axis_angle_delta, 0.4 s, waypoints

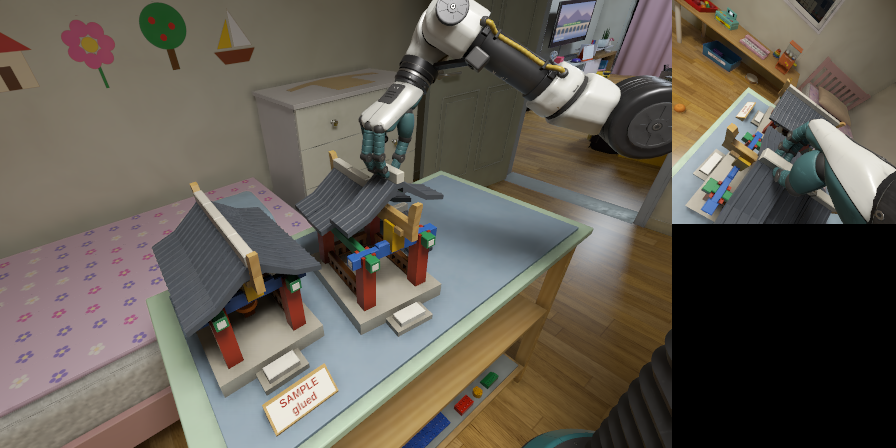R 626 -127 303, 0 3 -100, 63 78 3, 10, tips 15 33 124, 24 59 125, 6 59 125, -10 43 56, -22 42 51. Base. Camera 513 406 545, 32 -77 -55, -94 -34 -7

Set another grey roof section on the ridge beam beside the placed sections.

position: 1.5 0.7 -1.5; rotation: -0.88 -0.05 -0.47 1.1; gripper: 0.0; thumb: 0.1 2.2 -0.9; index: -0.2 -1.2 -0.4; middle: 0.0 -1.2 -0.5; ring: 0.0 0.0 0.0; little: 0.0 0.0 0.0
base: 0.0 0.0 0.0
